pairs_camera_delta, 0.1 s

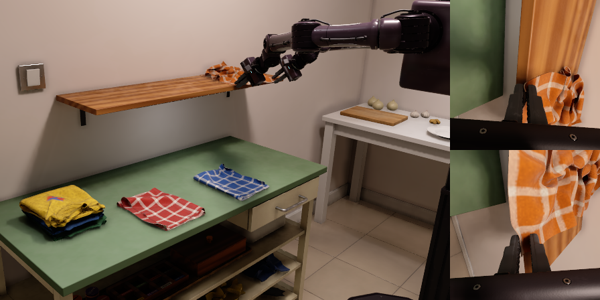R 233 -325 2084, -59 40 70, -43 -89 15, 13. L 57 -278 1908, -59 41 70, -44 -89 15, 5. Base. Camera 1492, 4 -94 -33

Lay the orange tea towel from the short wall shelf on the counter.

R: position x=+0 y=+0 z=+1 rotation rx=-0.5 ry=+0.2 rz=-0.6 grip=-6 | L: position x=+1 y=+5 z=+0 rotation rx=-0.4 ry=+0.1 rz=-0.2 grip=+1 | base forward=+0 left=+0 turn_left=+0.0
